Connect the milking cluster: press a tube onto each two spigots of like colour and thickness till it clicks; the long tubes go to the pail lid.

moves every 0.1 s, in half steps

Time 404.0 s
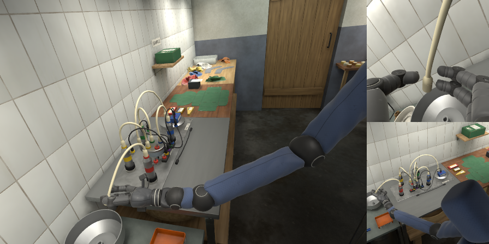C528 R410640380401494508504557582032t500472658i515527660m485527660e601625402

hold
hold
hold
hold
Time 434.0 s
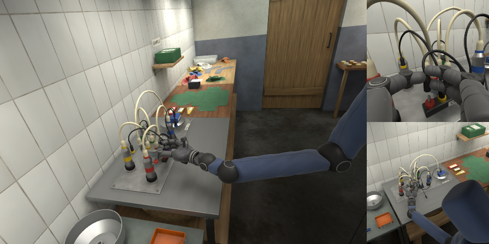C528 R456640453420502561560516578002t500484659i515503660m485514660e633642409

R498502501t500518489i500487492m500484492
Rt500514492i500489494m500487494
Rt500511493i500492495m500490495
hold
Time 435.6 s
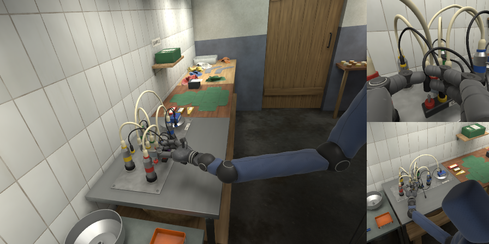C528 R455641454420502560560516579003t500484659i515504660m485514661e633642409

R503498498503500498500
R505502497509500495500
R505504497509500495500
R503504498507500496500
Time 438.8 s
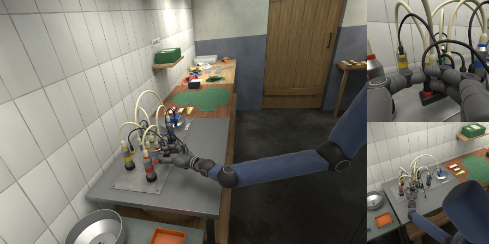C528 R455648453420502560560509579001t500484659i515503660m485514661e633642410

R502490499
Rt500520487i500485491m500483490
Rt500519488i500486491m500483491
Rt500521486i500485490m500482490
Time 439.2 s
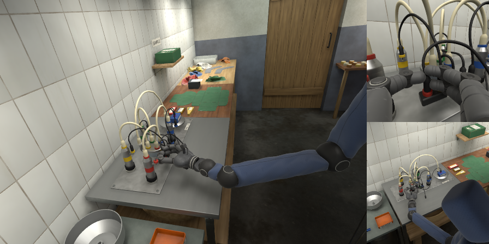C528 R455648453420502560560509579001t500484659i515503660m485514661e634642410

R503494498t500522485i500483489m500480489
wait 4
Rt500518488i500489492m500485491
R503492498t500505495i500504497m500497496
Rt500493500i500517500m500507499
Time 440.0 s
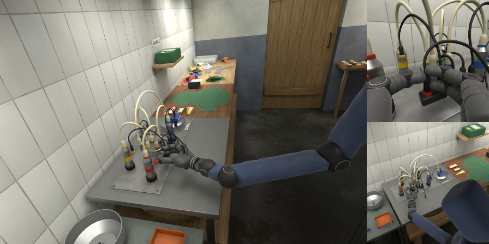C528 R456648453420502560560509579004t500484659i515507659m485515660e634642410

Rt500491501i500519500m500509499
Rt500490501i500517501m500509500
Rt500496500i500507501m500505501
Rm500501500
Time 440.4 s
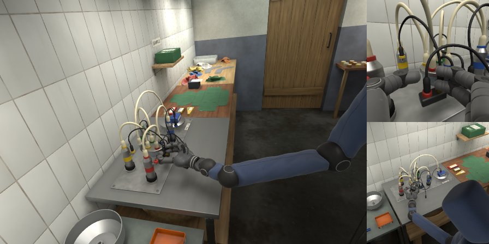C528 R456648453420502560560509579026t500475659i515524660m485524660e634642410

hold
Ri500499500m500499500
hold
R506494494
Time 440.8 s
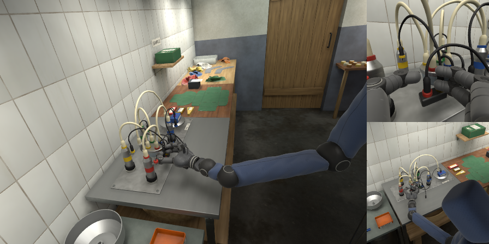C528 R456648453420502560560509579025t500475659i515523660m485523660e634642410

R509494492
R515494489
R518492487
R524492482
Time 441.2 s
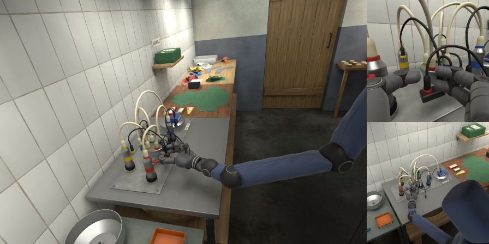C528 R458647451420502560560509579025t500475659i515523660m485523660e636643409

R529492479
R529490479500498496500
R531492485497492490500i500501500m500501500
R536498495494486485500
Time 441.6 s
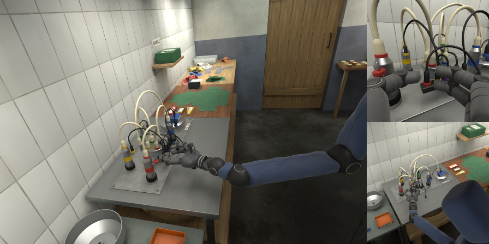C528 R465646448418508557558508581025t500475659i515523660m485523660e643645408

R541504507492484482500t500498500i500503500m500503500e555512549
R544510516492482477500t500495500i500505500m500505500
R547514526491480473500t500498500i500502500m500502500
R548516532490478471500t500493500i500507500m500507500
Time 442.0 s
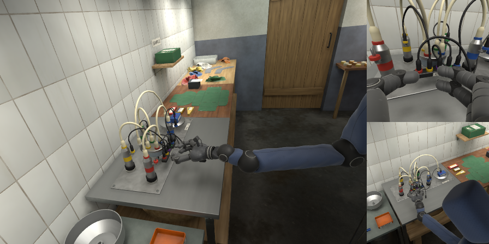C528 R474650452414526545547504588032t500472659i515527660m485527660e655647419

R550514536489480469500t500498500i500501500m500501500
R550512536491482468500t500495500i500505500m500505500e540496570
R550510536493484467500e530494566
R551508533494486465500e522492554
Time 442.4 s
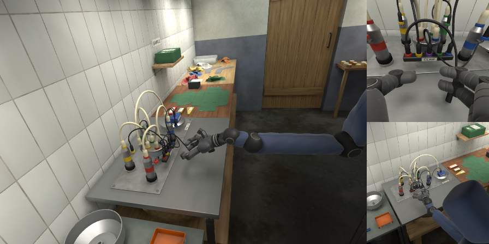C528 R484654459418548532536499593043t500467659i515532660m485532660e665647433

R552506530494488465500e509494536
R549504530495488464500m500501500e497496520
R548506528496490461500
R541504527497492463500
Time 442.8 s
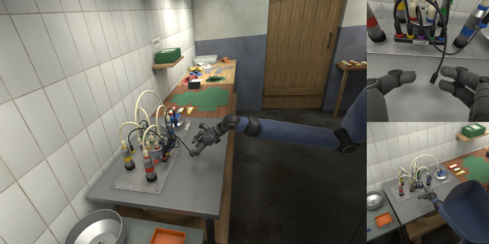C528 R494656465429566526529494596044t500466659i515533660m485533660e666646439

R534506524496492465500
R524508518496492468500
R517510513498494471500
R506512510499496478500
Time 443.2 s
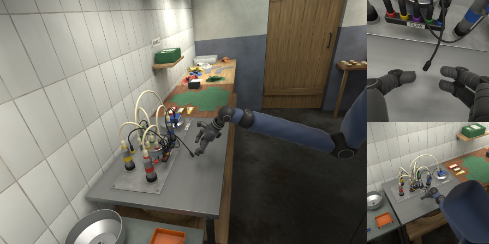C528 R500659469445580521522489597044t500466659i515533660m485533660e657646431

R500512509501498481500
R498506504499500487500
R501502502
hold
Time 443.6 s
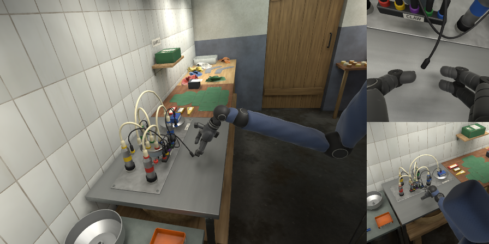C528 R500662471452586520520488597044t500466659i515533660m485533660e652645431

hold
hold
hold
R499496498
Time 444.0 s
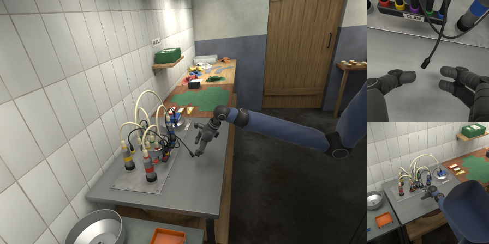C528 R500661470452586521520488597044t500466659i515533660m485533660e652645431

hold
hold
hold
R494502501495510507500t500507500i500495500m500495500
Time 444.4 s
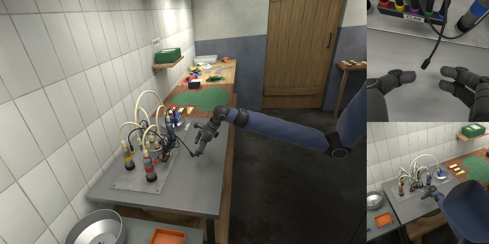C528 R499661470452586521520488597044t500466659i515533660m485533660e652645431

R486508503491522512500
R482510505490528515500i500495500m500495500
R482508505488528516500t500503500i500495500m500495500e504496519
R482510505488528516500t500498500i500499500m500499500e500498509
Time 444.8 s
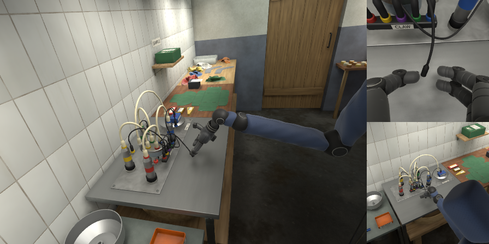C528 R495664472448582523540500592031t500473659i515526660m485526660e653645434

R482510505488528516500t500502498i500497499m500497499e496498505
R481510504490528515500t500501500i500498500m500498500e494498501
R481508504490526515500t500503499i500496499m500496499e491498500
R484512504493516508500t500508496i500492497m500492497
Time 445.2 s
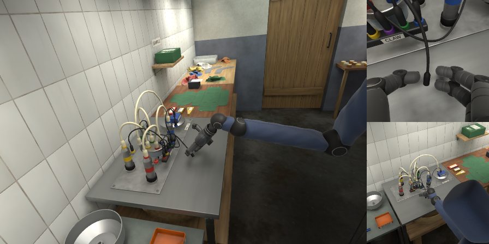C528 R491667473445579527555510583027t500474658i515524660m485524660e652645434

R485518506t500501500i500499500m500499500
R489514504501500502500t500498501i500503501m500502501
R493510504m500504502
R498504501t500498501
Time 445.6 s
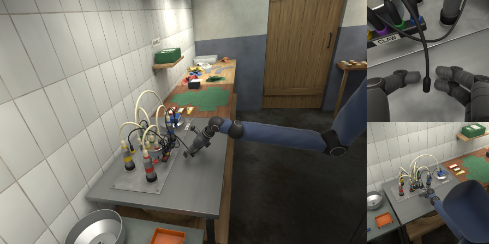C528 R488671475445579527557512581026t500475658i515524660m485524660e650644434

hold
hold
Rt500505500i500496500m500496500
Rt500506500m500495500
R502498499i500496500m500495500
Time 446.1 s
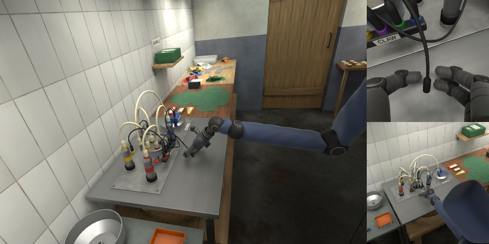C528 R488671475444578527557512581021t500478658i515522660m485521660e650644434

Rt500503500i500496500m500495500
Rt500502500i500496500m500495500
Rt500503500i500496500m500495500
Rt500503500i500496500m500495500
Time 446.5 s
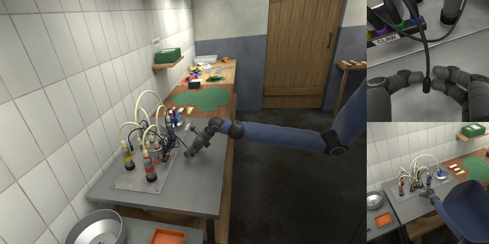C528 R487671475444578527557512581013t500481659i515518660m485516660e650644434

Rt500499500i500496501m500500499
Ri500496501
Ri500495500m500501499
Ri500494500
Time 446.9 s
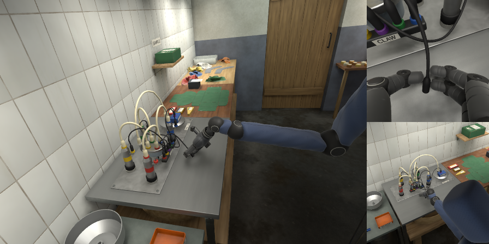C528 R487671475444578527557512581011t500480659i515512660m485516660e650644434

Ri500495500
Rt500504498i500498498m500498499
Rt500509496i500496497m500494498
hold
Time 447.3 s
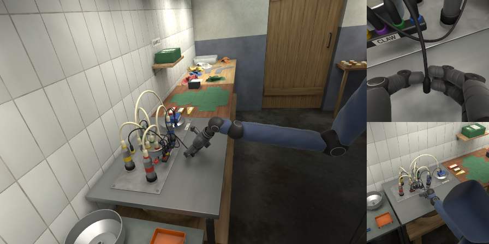C528 R487671475444578527557512581007t500483658i515508659m485515659e650644434

hold
Rt500507497i500496498m500494497
Rm500493497
Rt500507497i500495498
hold
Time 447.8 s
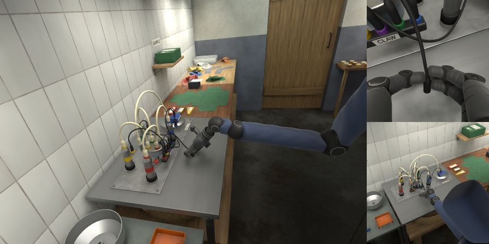C528 R487671475444578527557512581005t500484658i515508659m485515660e650644434

Rt500508496m500492497
Ri500495497
Ri500494497
Rt500509496m500491496
hold
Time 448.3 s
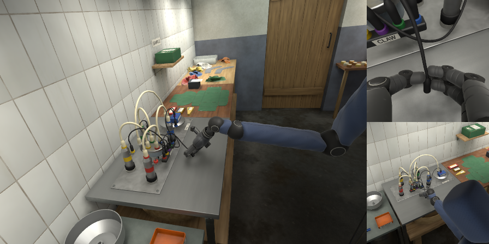C528 R487671475444579527557512581005t500484658i515507659m485515660e650644434

R501494497t500511494i500492496m500489495
R501480490502496508500t500514492i500490494m500487494
R499464478504492516500i500489494m500486493
R499454457507488521500t500516490i500489493m500485492e531510482
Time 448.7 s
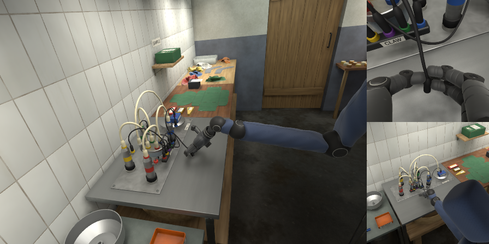C528 R487668473440575527554514583003t500485658i515507659m485515660e652645432

R492448438509486525500i500489493m500484492e536508486
R488448422511486528500t500518489i500487492m500483491e537508488
R481448414511486528500t500519488i500486492m500481490e531506489
R476446413511486528500t500519487i500486491e519504494
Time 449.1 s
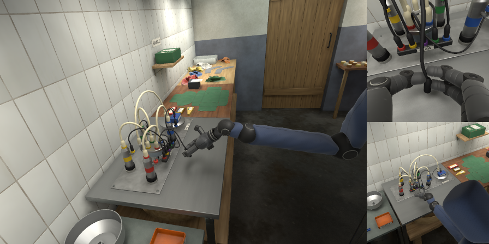C528 R484657458425561525542516589002t500486657i515506658m485515660e660647430

R471444413513486527500e509502495
R463440415515488526500m500480490e493502492
R454438420515490526500t500519488i500486492e476498491
R444434430516492523500e460494491
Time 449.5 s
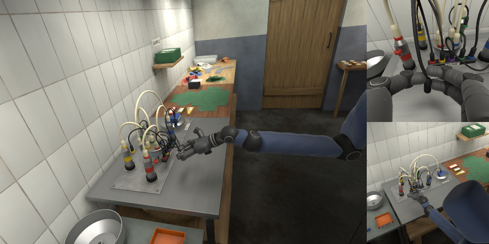C528 R476645440413543523532514594001t500486657i515505658m485515660e659647428

R436434440517492522500e448492493
R430436454516494521500e437488494
R428442467514496517500e434486496
R431450480513498515500e436484500
